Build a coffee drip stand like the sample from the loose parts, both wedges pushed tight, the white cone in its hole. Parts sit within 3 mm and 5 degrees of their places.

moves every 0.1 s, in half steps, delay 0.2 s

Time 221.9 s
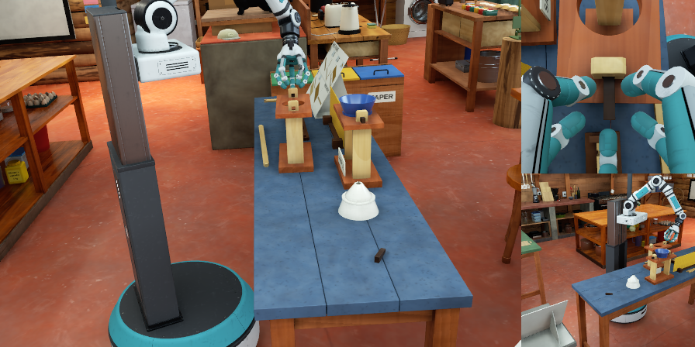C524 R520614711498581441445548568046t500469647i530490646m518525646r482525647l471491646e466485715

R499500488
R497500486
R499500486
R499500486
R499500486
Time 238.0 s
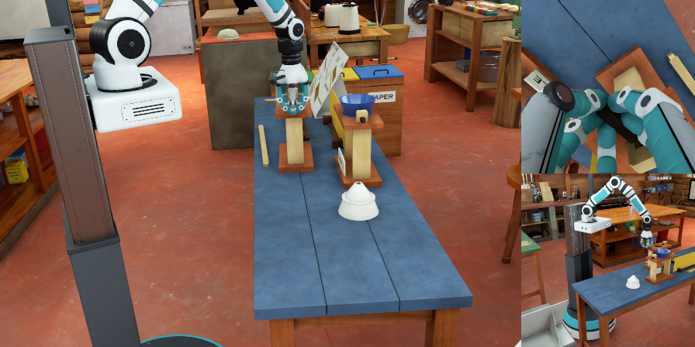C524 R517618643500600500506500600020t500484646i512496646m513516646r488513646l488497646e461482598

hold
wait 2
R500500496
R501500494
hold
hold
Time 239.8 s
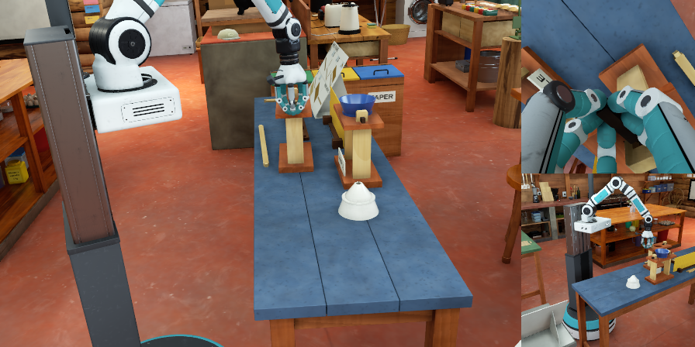C524 R517619644503600495508504600020t500484646i512496646m513516646r488513646l488497646e460483600

R498498502
R500498502
R498498502
R496498502
R498498502
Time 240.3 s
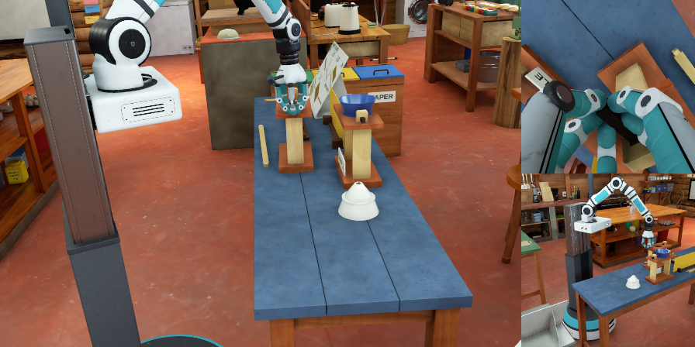C524 R517619646503600495509504600020t500484646i512496646m513516646r489513646l488497646e460484601

R500498502
R500500504
R498500504
hold
hold
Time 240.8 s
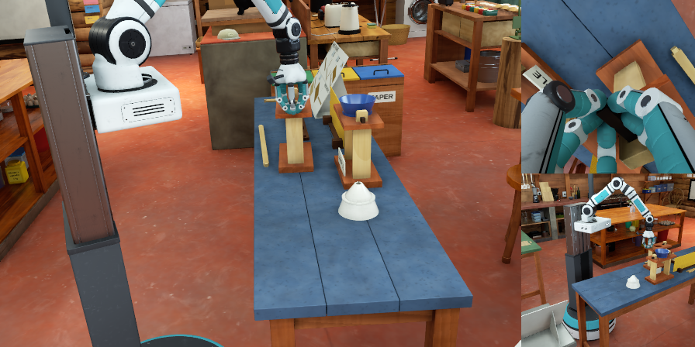C524 R517619647503600495509504600020t500484646i512496646m513516646r488513646l488497646e461485602

hold
Rt500501499i497499499m498500499r503500499l503499499
R500498498t500499500i499500500m500499500r500499500l501500500
Ri501500500m500501500r500501500l499500500
Rm500502500r500501500
Rt500499500i501499500m500502500r500502500l499499500
Ri501499500m500502500r499502500l499499500
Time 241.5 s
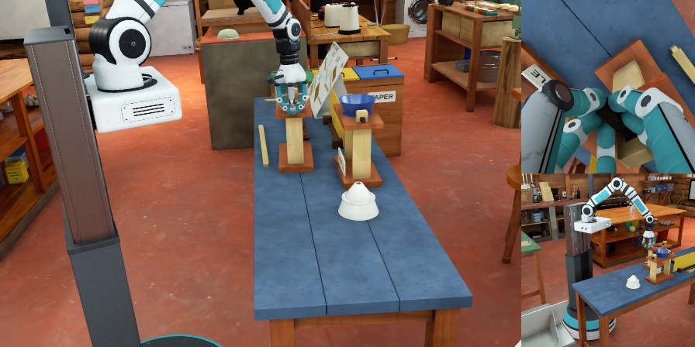C524 R517619648503600495509504600022t500483646i513497647m514515646r488513646l487497647e461485602

Rt500495500i505498500m503505500r497505500l495498500
Rt500491500i511496499m505510500r495509500l489496499
Rt500488500i514495500m508515500r494510500l485495500
Ri512496500m506511500
Rt500495501m503507501r498504501
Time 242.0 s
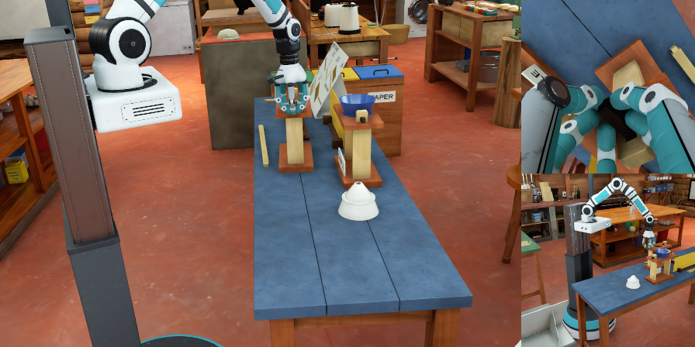C524 R517619648503600495509504600035t500476646i520494646m517522646r484519646l481494646e461485602

Rm501503501
R500496496504500500500l499499500
R500494496512498501500r501500500
R499492494522498502500m499500500
R499490492530498501500
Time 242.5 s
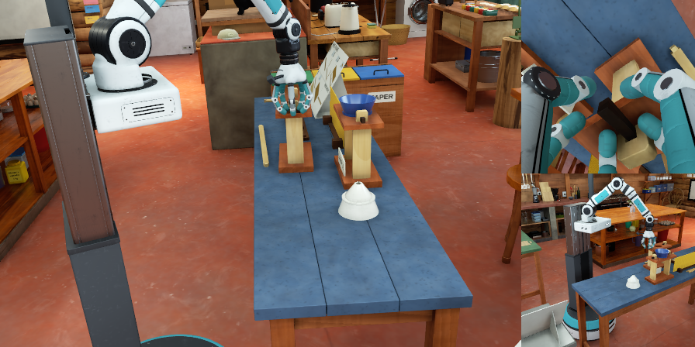C524 R517619648503600498508502600051t500469647i529491646m523531647r481525647l471491647e460484601

R499488492534496500500m498499500
R499488492534496500500
R499490492534498500500m499499500
R499492492534498500500m499498500
R499492492532498501500
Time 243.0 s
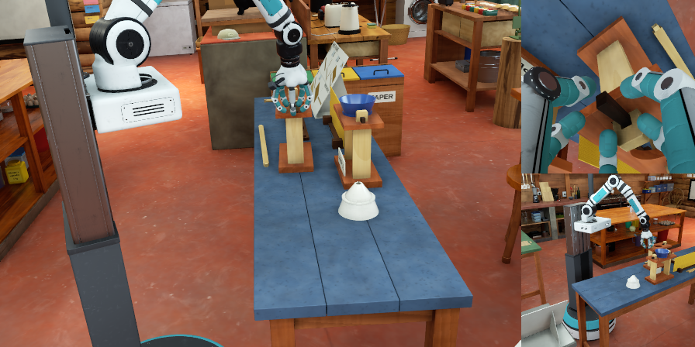C524 R517617647502596526505474596050t500469647i529491646m521530647r482525647l471490647e461478592

R499492492532500499500m499498500
R497492494532500499500m499498500
R498492496530500499500m498497500
R500494496526500497500
R499496494520502498500
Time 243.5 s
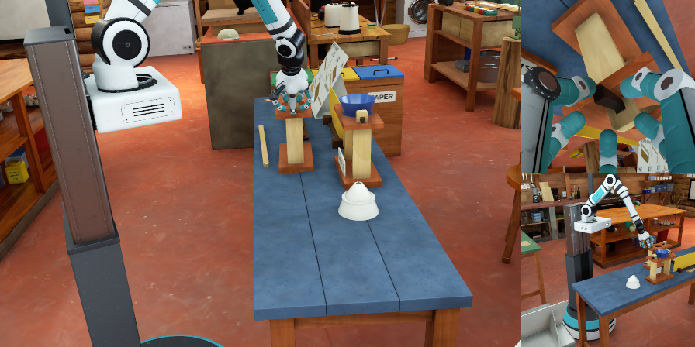C524 R516615647503584554505446584048t500469647i529491646m520527647r482525647l471490647e464478586

R498496498514502499500
R500496504
R499498508
R499500510
R499500508
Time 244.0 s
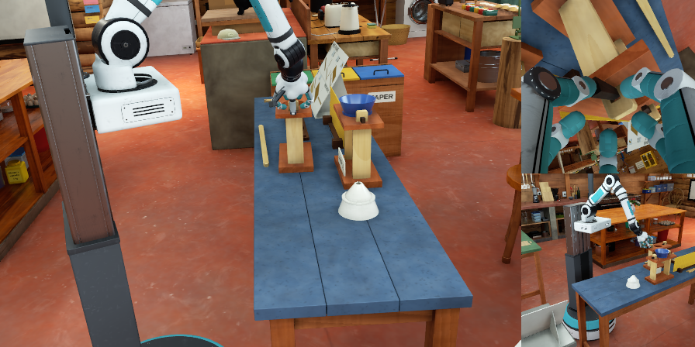C524 R517614648505577564505436576046t500469647i529491646m518525647r482525647l471490647e466479584

R499498508
R499498508
R501498510
R500498516
R500498524
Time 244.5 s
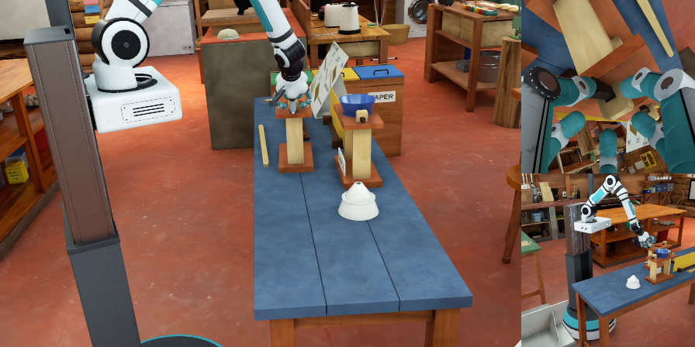C524 R517614652505577564505436577046t500469647i529491646m518525647r482525647l471490647e466480586

R500498520
R499498508
hold
hold
R499498494t500497499i503499500m502502500r498502500l497499500
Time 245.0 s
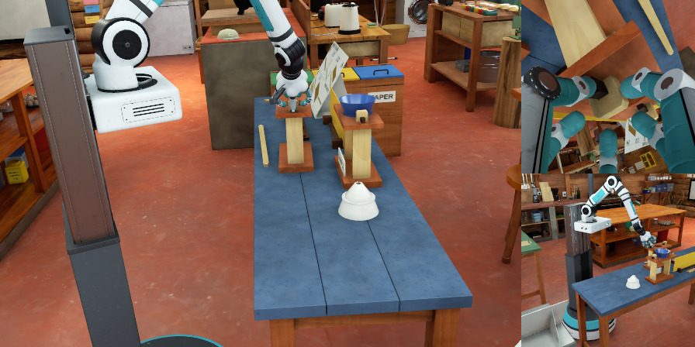C524 R517614656505577564505436577046t500469647i529491646m518525647r482525647l471490647e466481588

R499496490t500492499i506498500m504505500r496505500l493498500
R498484484t500488499i509497500m506508500r494508500l490497500
R498470480t500489500i511496500m507509500r493509500l489497500
R500460478t500490500i512496500m507510500r493510500l489496500
R501460476498502500500t500490501i512496500m507510500r493510500l489496500
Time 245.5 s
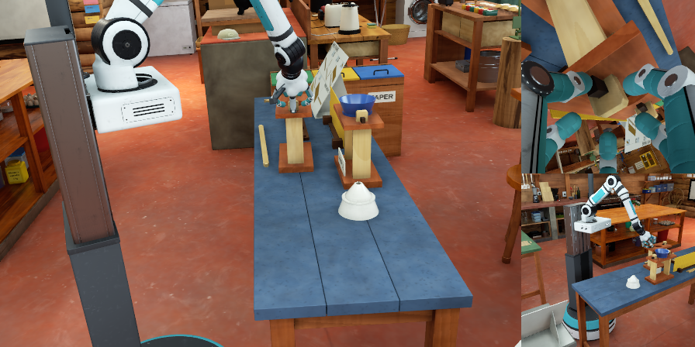C524 R517612654505577564505436577062t500460646i536489646m522531647r478531647l464488647e464478586

R512470457496512498500t500490501i512496500m507510500r493510500l489496500
R523482433494522497500t500489500i511496500m507510500r493510500l488496500
R532500416491528495500t500489500i511496500m507510500r493510500l488496500
R537516410489530495500t500489500i511496500m507510500r493510500l488496500
R537524408487530495500t500489500i512496500m507509500r493510500l489497500
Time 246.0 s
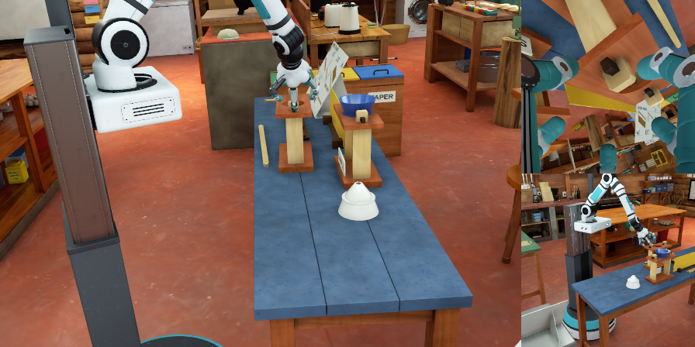C524 R521605642513579560513439578095t500444647i553483647m533545647r467545647l448483647e459472579

R536526406490530497500
R534528406490528499500m503504500
R534530406492526499500t500498500
R535534408494524501500
R533540410494524503500
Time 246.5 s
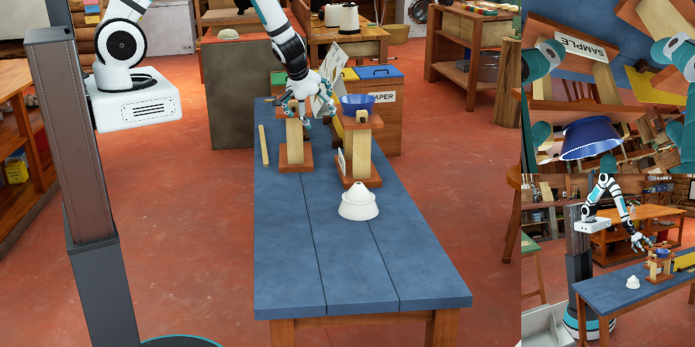C524 R532613616530584546533446577121t500432647i566479647m540555647r460556647l435479647e463473572

R534546416496522502500
R532552420498518504500
R532558422499518506500
R532562424499518506500
R531566428500516504500
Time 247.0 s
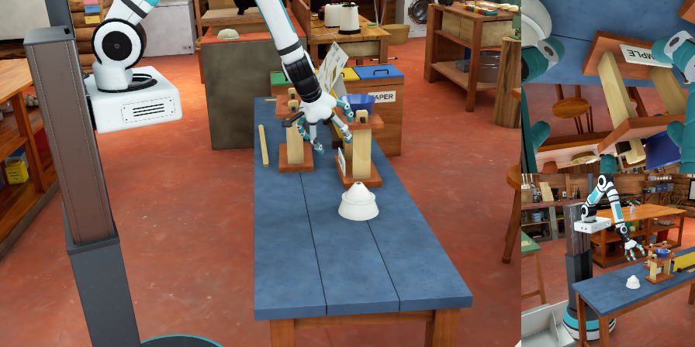C524 R541626592535586538549449571122t500431647i566478647m541556647r460556647l435479647e475482563

R527566433502516504500
R522562441500516504500
R519556450500512504500
R512548463502510502500
R509538473502508502500
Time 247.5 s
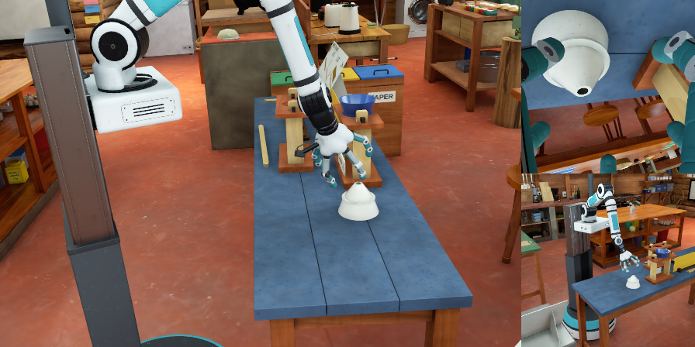C524 R549644574536587533562451562122t500431647i566478647m541556647r460556647l435479647e487497554

R505520485
hold
hold
hold
hold
